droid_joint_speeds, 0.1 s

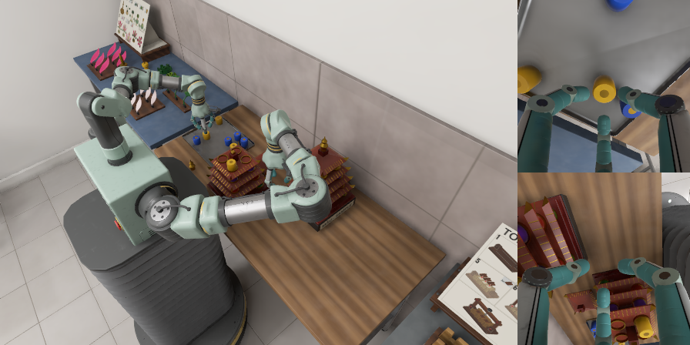R joints 108 45 -96 117 -112 109 81, 428 -197 248, 0 -1 -100, -71 70 0, 41, tips 0 -29 146, 25 14 147, -25 14 147. L joints 91 62 -108 92 -115 86 -111, 485 415 71, -1 0 -100, -44 -90 1, 41, tips 0 28 146, 25 -14 146, -25 -14 147. Torso joints 355. Base. Camera -65 -787 1118, 39 56 -73, 78 -63 -6

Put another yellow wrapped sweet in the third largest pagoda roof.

[0.00, 0.00, 0.00, 0.00, 0.00, 0.00, 0.00, 0.71, 0.000, 0.000, 0.000, 0.000, 0.000, 0.000, 0.000, 0.000, 0.000, -0.23, -0.03, 0.01, -0.06, -0.01, -0.23, 0.10, 0.71, 0.000, 0.000, 0.000, 0.000, 0.000, 0.000, 0.000, 0.000, 0.000, 0.000, 0.000, 0.000, 0.00]
